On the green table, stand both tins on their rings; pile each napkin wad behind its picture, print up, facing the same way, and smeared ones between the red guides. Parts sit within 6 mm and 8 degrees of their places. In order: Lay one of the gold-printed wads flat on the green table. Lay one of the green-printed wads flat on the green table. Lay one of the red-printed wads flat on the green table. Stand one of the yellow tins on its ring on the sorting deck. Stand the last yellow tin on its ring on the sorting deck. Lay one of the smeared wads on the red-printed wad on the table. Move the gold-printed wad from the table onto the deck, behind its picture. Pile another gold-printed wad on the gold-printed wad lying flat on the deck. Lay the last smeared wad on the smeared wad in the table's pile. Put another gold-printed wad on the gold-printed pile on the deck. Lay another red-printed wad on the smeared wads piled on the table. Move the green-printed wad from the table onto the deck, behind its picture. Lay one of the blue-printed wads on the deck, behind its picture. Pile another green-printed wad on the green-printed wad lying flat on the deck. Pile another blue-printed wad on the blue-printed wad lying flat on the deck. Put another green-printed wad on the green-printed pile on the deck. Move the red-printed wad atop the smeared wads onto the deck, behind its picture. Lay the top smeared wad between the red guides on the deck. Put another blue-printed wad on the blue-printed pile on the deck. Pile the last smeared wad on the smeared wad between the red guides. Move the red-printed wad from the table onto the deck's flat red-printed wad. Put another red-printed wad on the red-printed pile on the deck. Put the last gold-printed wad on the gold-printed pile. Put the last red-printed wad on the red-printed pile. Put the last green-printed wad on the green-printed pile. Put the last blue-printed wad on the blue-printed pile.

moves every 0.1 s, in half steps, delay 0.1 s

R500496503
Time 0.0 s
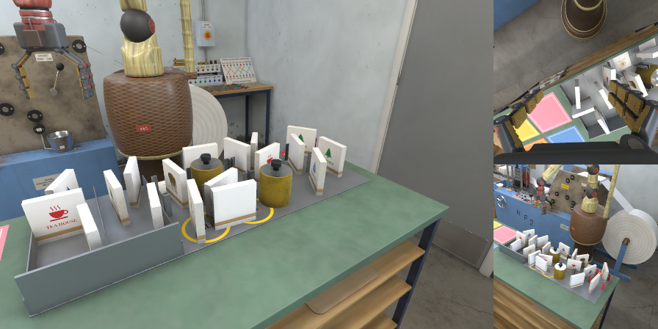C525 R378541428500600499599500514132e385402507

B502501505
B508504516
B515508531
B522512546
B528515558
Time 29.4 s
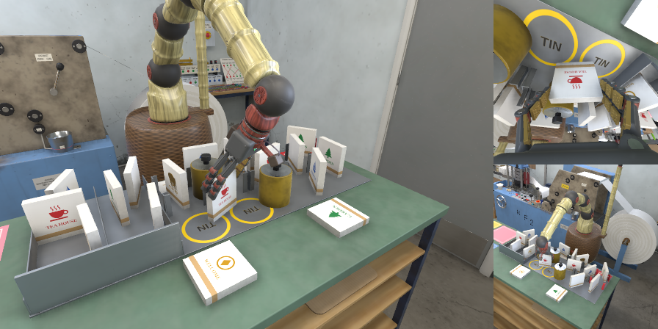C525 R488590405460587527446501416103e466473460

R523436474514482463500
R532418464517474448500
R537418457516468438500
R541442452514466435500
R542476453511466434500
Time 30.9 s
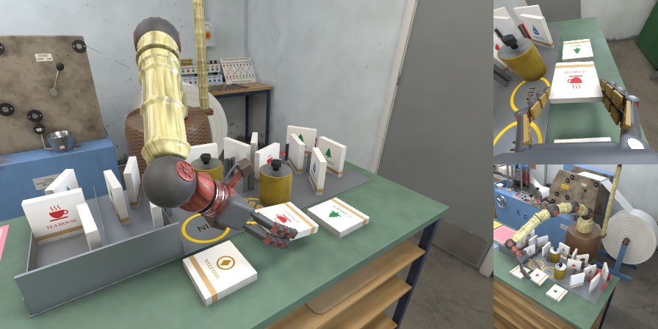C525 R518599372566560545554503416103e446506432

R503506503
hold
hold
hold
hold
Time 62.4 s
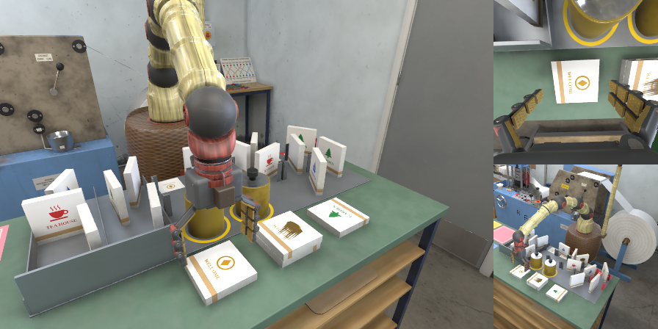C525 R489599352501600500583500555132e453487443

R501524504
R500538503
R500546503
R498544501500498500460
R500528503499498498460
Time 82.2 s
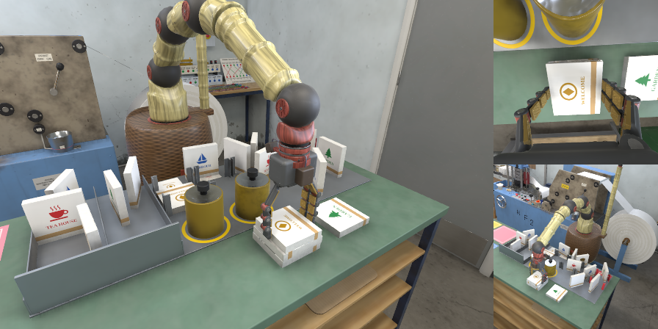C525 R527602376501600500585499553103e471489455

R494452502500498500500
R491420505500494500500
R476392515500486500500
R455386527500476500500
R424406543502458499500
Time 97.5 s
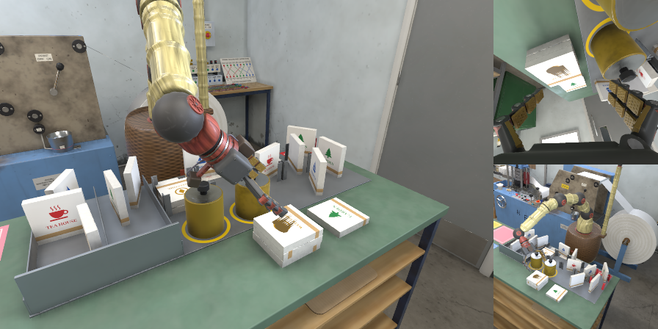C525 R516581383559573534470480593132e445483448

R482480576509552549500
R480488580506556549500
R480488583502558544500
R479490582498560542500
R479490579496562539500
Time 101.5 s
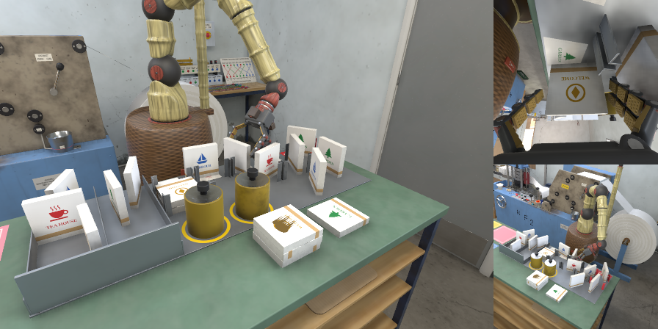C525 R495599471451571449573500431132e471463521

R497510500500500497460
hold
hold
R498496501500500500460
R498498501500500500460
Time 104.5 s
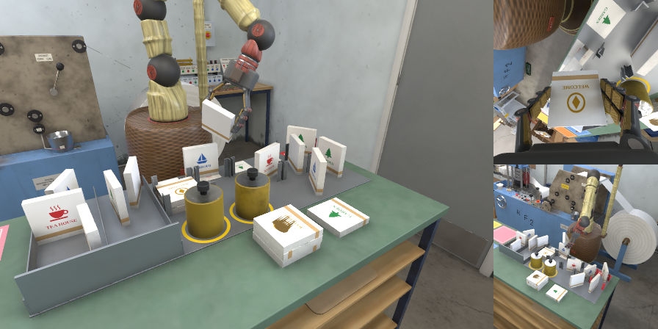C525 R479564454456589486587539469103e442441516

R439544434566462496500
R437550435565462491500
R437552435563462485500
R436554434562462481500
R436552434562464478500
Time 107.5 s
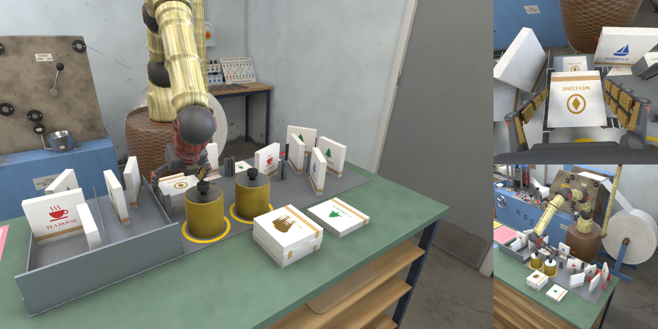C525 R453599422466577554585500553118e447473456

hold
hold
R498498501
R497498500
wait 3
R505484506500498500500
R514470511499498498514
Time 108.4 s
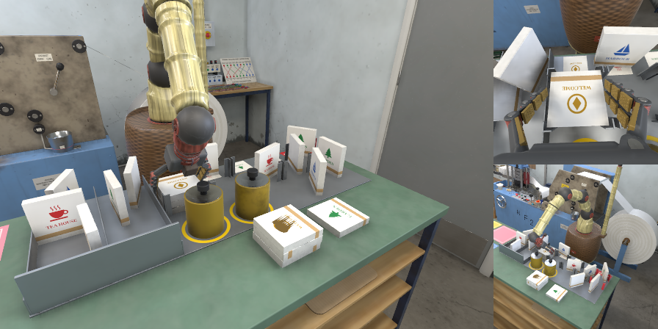C525 R452599421466577554585500553118e447473456

R538456521497494497500
R563448534496492495500
R591452545496488495500
R608460554495486494500
R615464556495486494500
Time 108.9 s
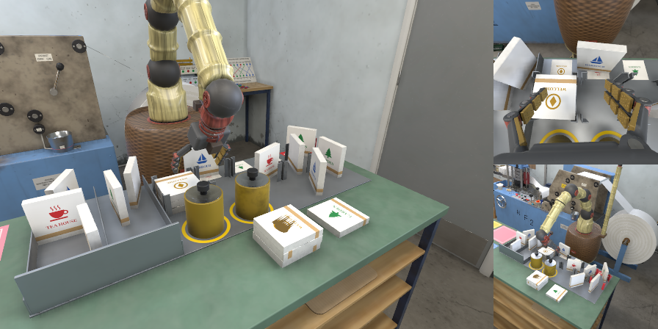C525 R469588430465580548580499560121e452465465

R612462553495486494500
R609464556495486494500
R608464554495486494500
R611464554495486494500
R611468554495486494500
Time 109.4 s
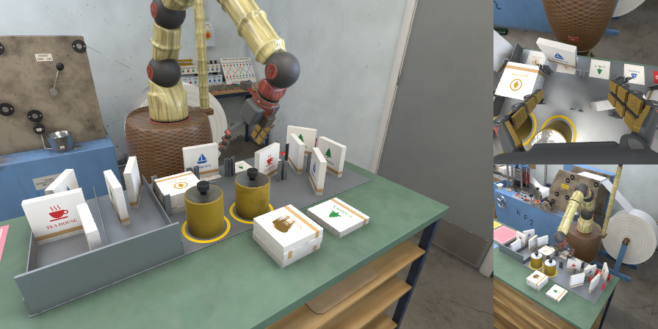C525 R497579443462584539571500570132e465460480

R596484548498486494500
R574502538499490496500
R545512523499494496500
R520514512
R503508503
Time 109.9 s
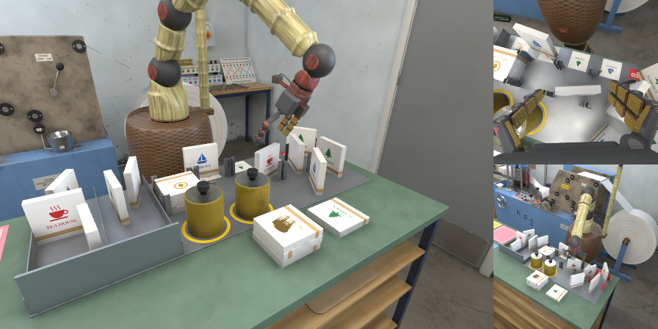C525 R521578455461587531562500578132e476461487

hold
hold
hold
hold
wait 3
R496500501
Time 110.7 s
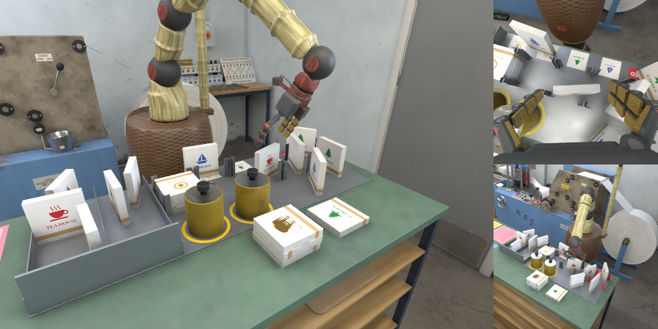C525 R521579455462587532563499578132e477462487

R497506503498498501500
R497522503
R497538503500500500500
R496546501
R497542500499500498460
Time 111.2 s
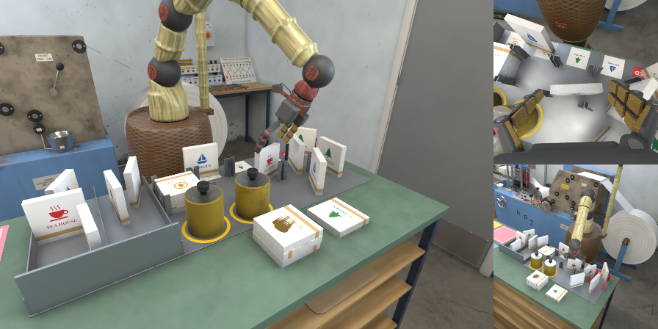C525 R521585455461587531562500578132e478464486

R497528503499500498460
R497512503499500498460
hold
R496496501500500500460
R497496500500500500460
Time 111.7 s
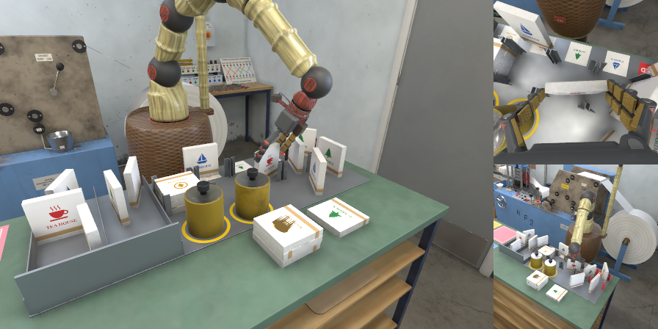C525 R521591455461587531562500578120e480468485

R497496500502500499460
R498498501502500499490
R497500503500500500490
R497500503500500500490
R496500501500500500490
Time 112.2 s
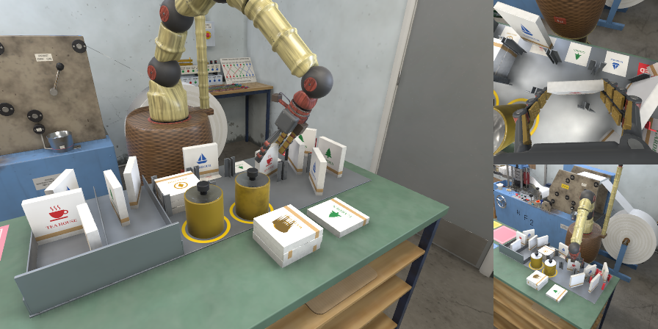C525 R521591455461587531562500578106e480468485

R496500501500500500490
R496498501499500498490
R496492501
R496480501
R497446500500500500490
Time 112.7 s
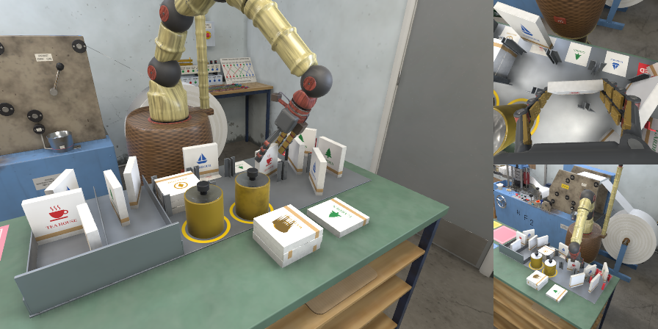C525 R521590455462587531562500578104e480467485

R498414501500500500490
R497394500502498499490
R497394493502498496500
R497426471506492485500
R496468447511484473500
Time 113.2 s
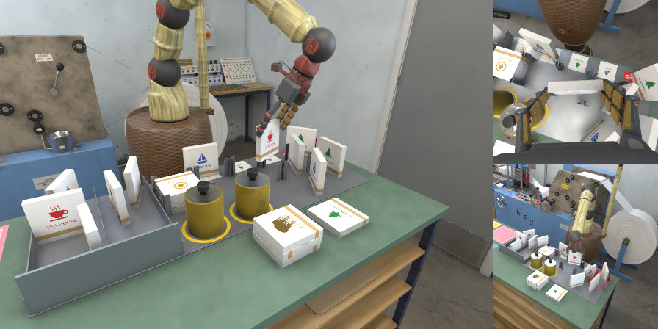C525 R521567454464588531561497579103e473457490

R496502413516474456500
R496518387516466441500
R493524377514464432500
R491522378507464430500
R494522381502464429500
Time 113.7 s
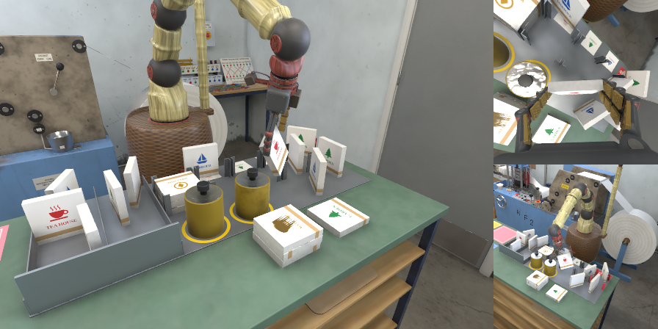C525 R520569427499592539526463589103e463459477

R495522383497464430500
R495524380493466428500
R496524377490468428500
R495522376486468426500
R494524379484472426500
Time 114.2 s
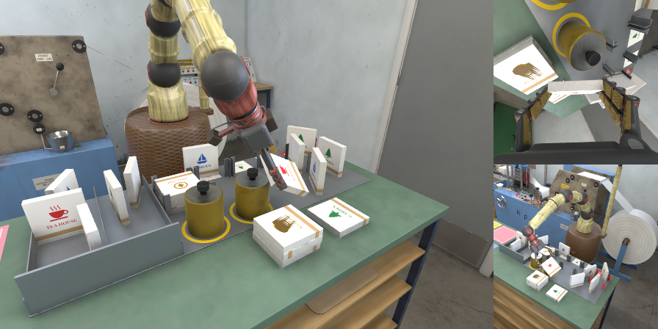C525 R520575397538582543475465590103e453474455

R494534394481478433500
R496542416483484444500
R500538449489492465500
R500528477493498482500
R500512497
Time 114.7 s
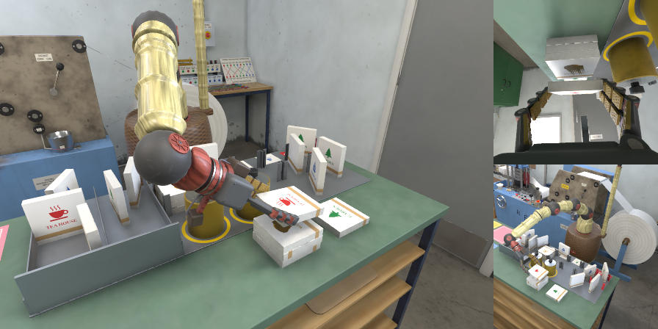C525 R519586371568559545446499584103e445503435

hold
hold
R501500502500500500500
hold
R501502504500500503500
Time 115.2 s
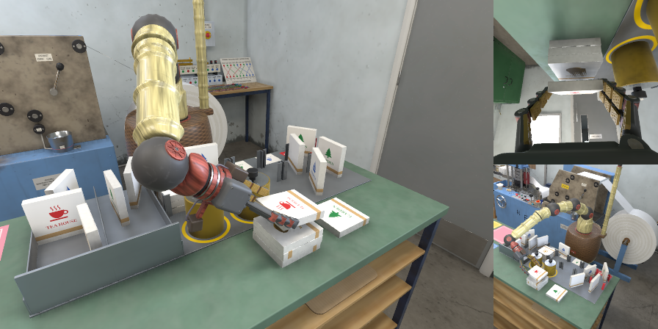C525 R519587370569558543446501584103e444505434

R501506507497500505500
R502520506
R501530504498500501529
R500528503
R500514503
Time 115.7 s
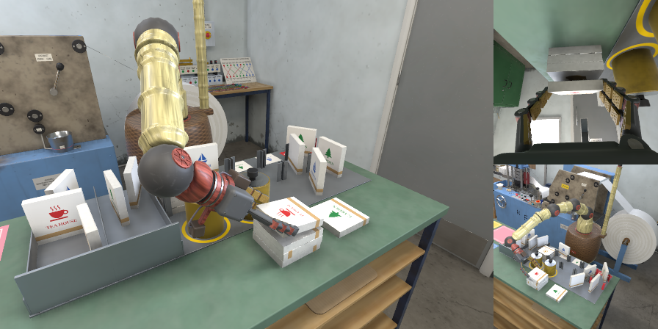C525 R519592371567560543446500584103e445507434

R500502503500500500500
hold
hold
hold
hold
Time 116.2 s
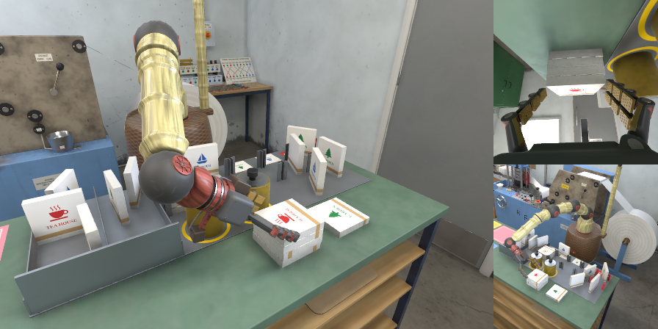C525 R519594370567560543446500584126e445508433

hold
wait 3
R502496506
hold
hold
hold
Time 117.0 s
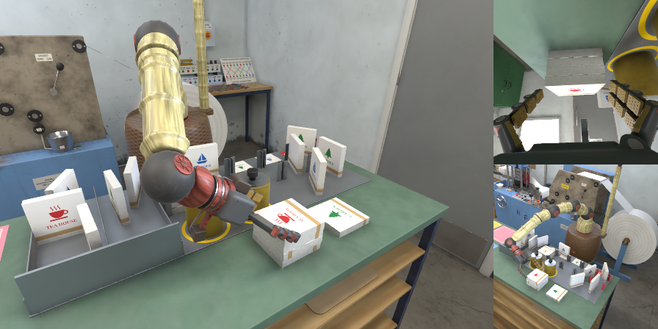C525 R519594371567560543446500584132e445508433

R502488506500502503500
R508476509503504507500
R521452516507512518500
R537440527510522531500
R553448540514534546500
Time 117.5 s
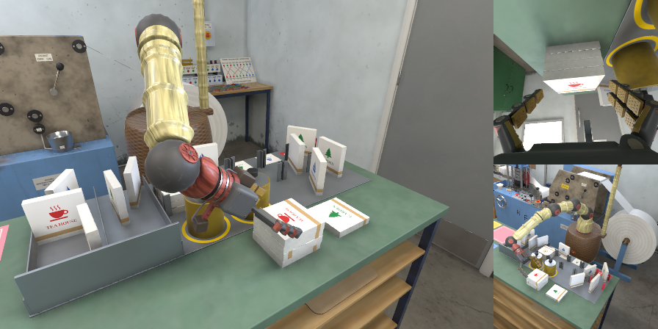C525 R520591372566562543448496585132e447503436

R563474546516544554500
R568494545513548554500
R566502544509550552500
R564504544508554551500
R561502543505556547500
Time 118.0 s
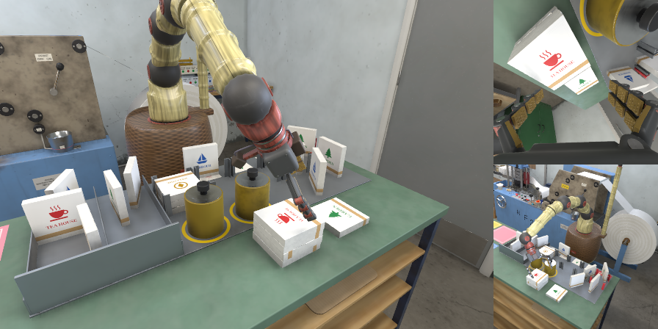C525 R536584382548582530491471595132e461484450

R559504545500556544500
R561504543496558542500
R563514546493562542500
R562528545490564539500
R553550537488554530500
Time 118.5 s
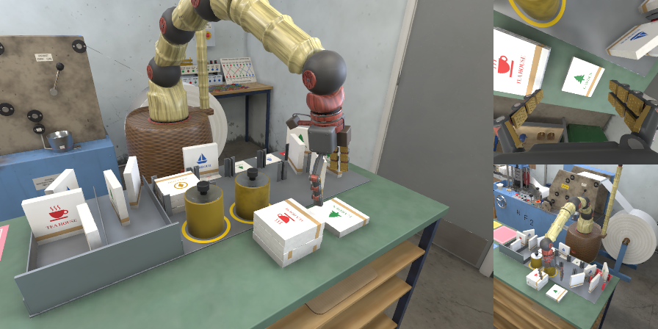C525 R556587395518598511558481579132e478481462

R538562528489542522500
R521548519493526513500
R508522509497512505500
R498504504498504501500
hold
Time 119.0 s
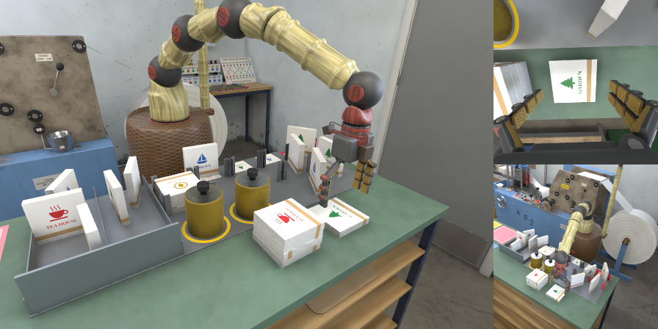C525 R566599402501600501583499555132e491491467

R497496503
hold
hold
hold
R494496499
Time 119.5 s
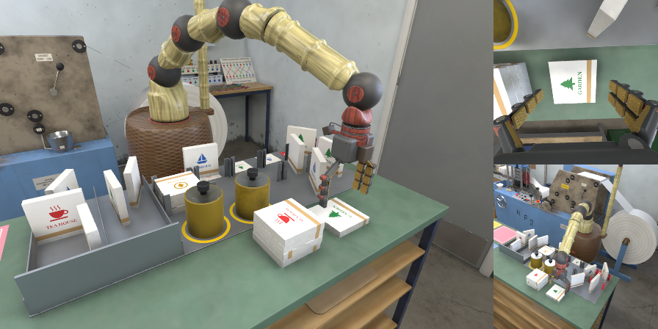C525 R566600402500600500584500555132e491492467

hold
R494496499
hold
hold
hold
R494498499499500498500
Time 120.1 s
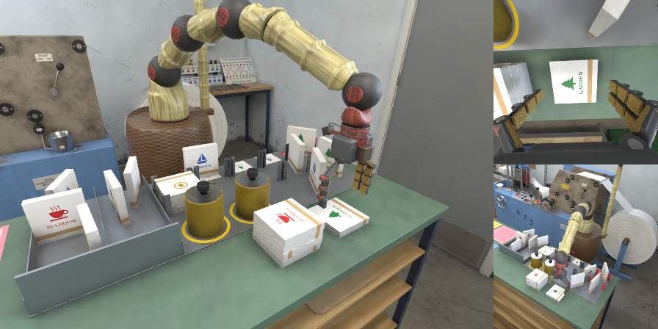C525 R566600402500600500584500555132e491492467

R492506499
R492522499
R496538501
R498544501
R498542501499500498460
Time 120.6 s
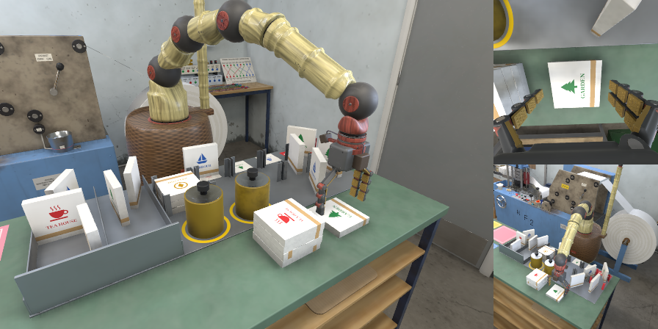C525 R565606401501600500584499555132e491494466

R496526501499500498460
R496510501500500500460
hold
hold
R498496501499500498460
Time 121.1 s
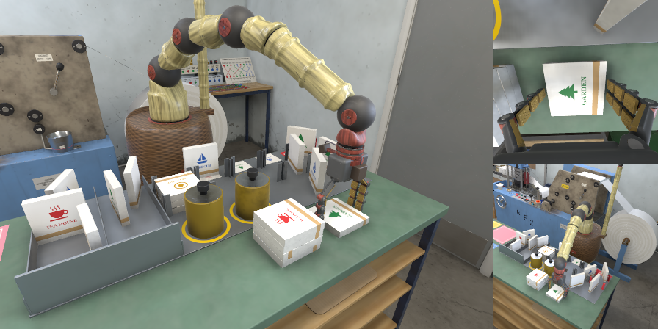C525 R565612401501600500584499555122e493498465

R497496503499500498460
R496496501500500500490
R496498501500500500490
R497500500500500500490
R497500500500500500490
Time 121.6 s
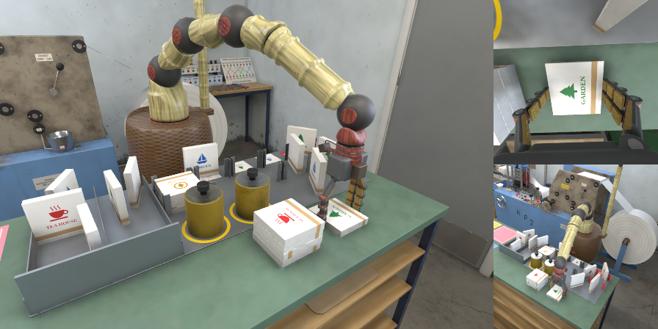C525 R565611401501600499584500555106e492497465

R497500503500500500490
R497498503500500500490
R497492503
R496478501
R496444501
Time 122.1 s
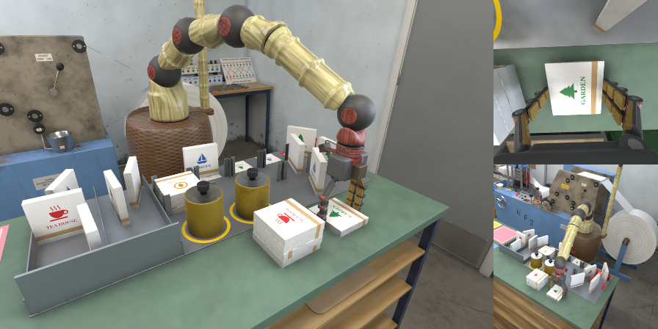C525 R565611401501600500584500555107e492497466

R496406501500500500490
R497374503500500500490
R492362506502498499490
R481386518502488499490
R464426532501474502500
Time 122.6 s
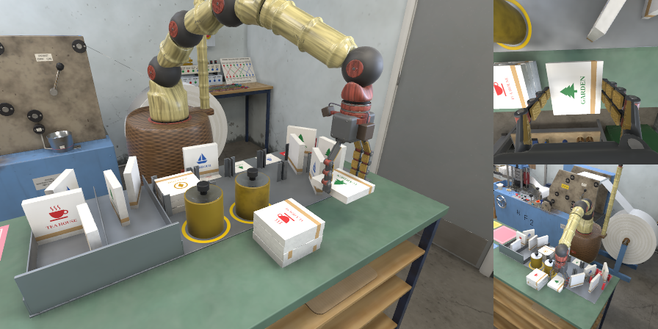C525 R564583402502600499583499556104e488484469

R440464556500454503500
R422482579500438500500
R408492593500428500500
R402492598501424502500
R400496599503422503500
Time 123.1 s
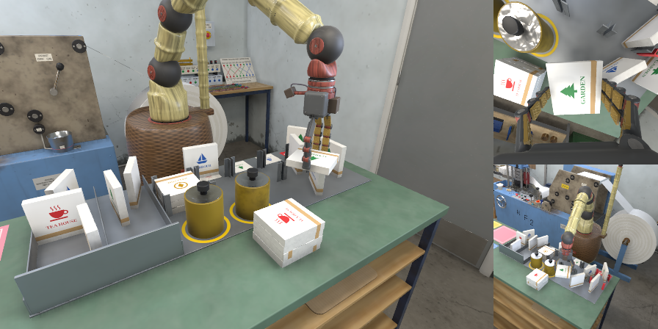C525 R545577421502600499543500590103e475462482

R403498597503420503500
R402504598501420502500
R400512599501420502500
R408534593500428503500
R422558579500438503500
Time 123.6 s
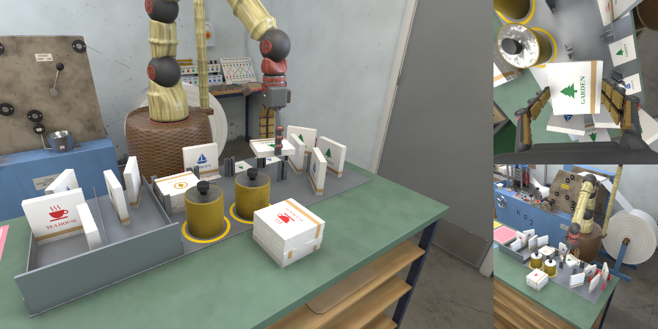C525 R522579444502600499477502597103e456446500

R448556553503458503500
R472534525503478500500
R489510509
R493500503500498500500
hold
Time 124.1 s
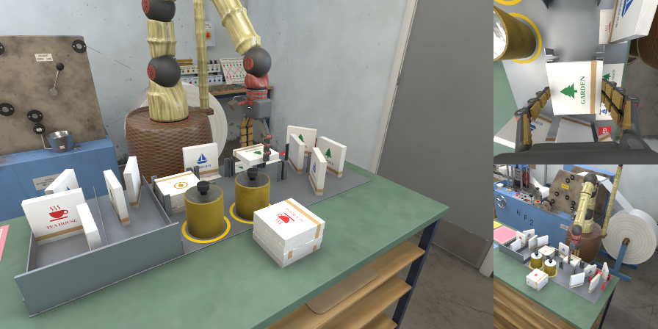C525 R510590456501600500446501584103e453445503

hold
hold
R501500502501500502500
R501504502
R501514502
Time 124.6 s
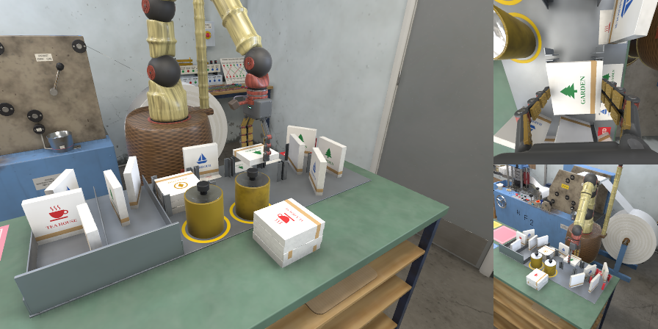C525 R510590457500600500446500584103e453445503

R498526501
R496538501
R496548501
R497552503
R497550503
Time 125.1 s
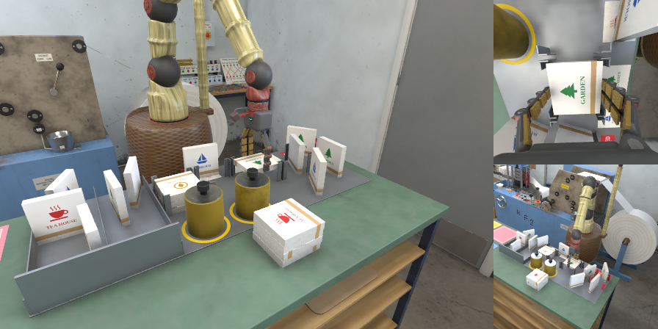C525 R510601457500600500446500584103e458449499

R498540501
R496532501500500500529
R497516500
R497506500
hold
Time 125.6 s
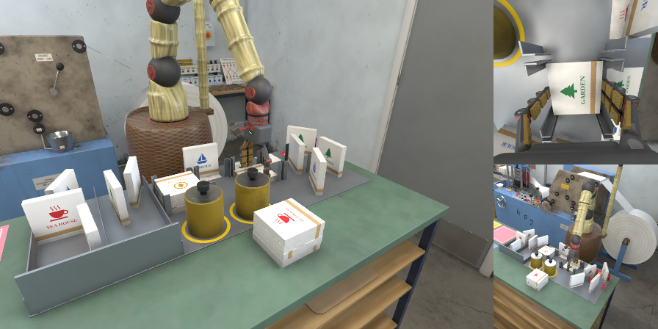C525 R510610457500600500446500584104e463455495

hold
hold
hold
hold
hold
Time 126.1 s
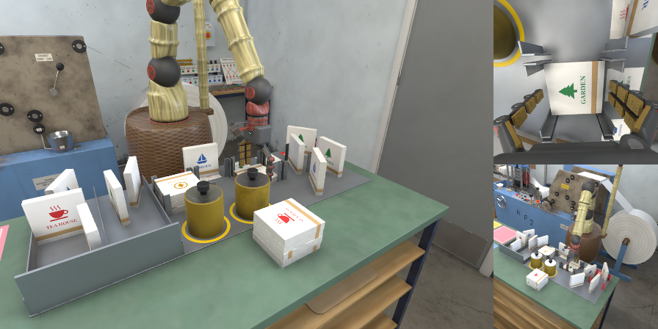C525 R510610457500600500446500584132e463455495

R498490501
R498478501
R500450503500502500500
R504420505
R520388512498506507500
R540376524499514514500
